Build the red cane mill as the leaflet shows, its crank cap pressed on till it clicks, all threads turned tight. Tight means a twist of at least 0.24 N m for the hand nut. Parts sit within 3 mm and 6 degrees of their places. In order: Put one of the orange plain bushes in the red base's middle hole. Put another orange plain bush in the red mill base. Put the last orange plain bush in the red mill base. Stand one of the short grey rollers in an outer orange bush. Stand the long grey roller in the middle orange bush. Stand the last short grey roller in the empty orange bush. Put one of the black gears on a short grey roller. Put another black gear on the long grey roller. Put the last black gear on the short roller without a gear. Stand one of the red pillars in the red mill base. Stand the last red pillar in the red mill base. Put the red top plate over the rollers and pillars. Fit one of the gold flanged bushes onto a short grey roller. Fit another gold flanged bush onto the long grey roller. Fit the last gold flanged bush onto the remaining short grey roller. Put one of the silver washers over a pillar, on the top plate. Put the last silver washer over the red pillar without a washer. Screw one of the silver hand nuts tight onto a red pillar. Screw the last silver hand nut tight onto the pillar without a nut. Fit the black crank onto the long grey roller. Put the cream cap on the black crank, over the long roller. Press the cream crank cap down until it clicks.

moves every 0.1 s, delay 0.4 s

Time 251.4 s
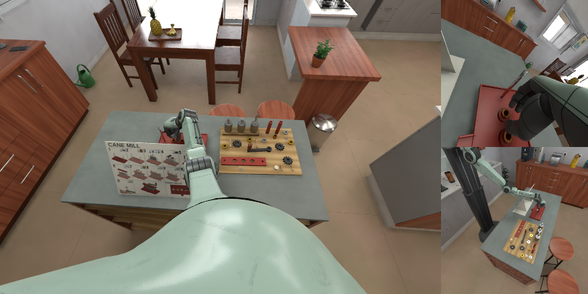C556 R436704410497600500421498561028t519533648i530579650m508580650r486548579e487633314 E511556

R534466503500517500500
R536466503500518500500
R536466503499518500500
R535466504499517499500
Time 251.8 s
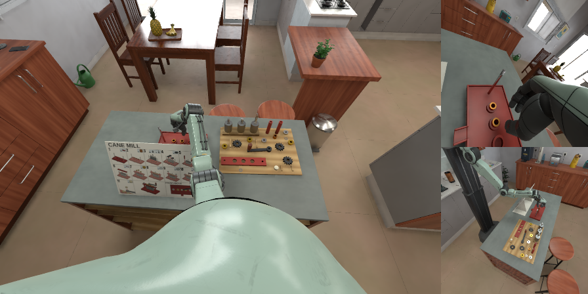C556 R449691411497600501436497577028t519533648i530579650m508579650r486548579e493640307 E511556

R536467504499517499500
R536467503500517499500
R536466503500518499500
R536467503499518500500
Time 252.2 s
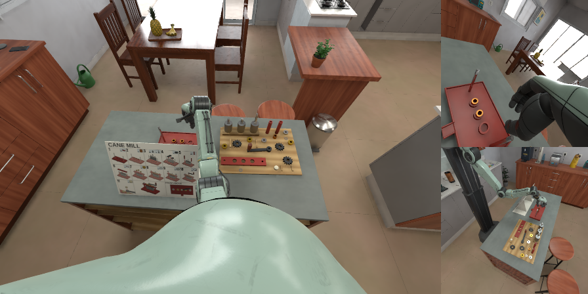C556 R465676413497600502460497591028t519533648i530579650m508579650r486548579e496643305 E511556

R537467504499517500500
R537467505500517499500
R538468504500518499500
R537468503499517499500
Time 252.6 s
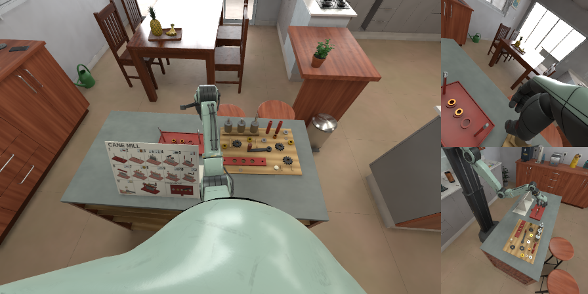C556 R481661414497600502486497599028t519533648i530579650m508579650r486548579e500642307 E511556

R534471503499514499500
R531476504500510500500
R523486503500506500500
R515494502
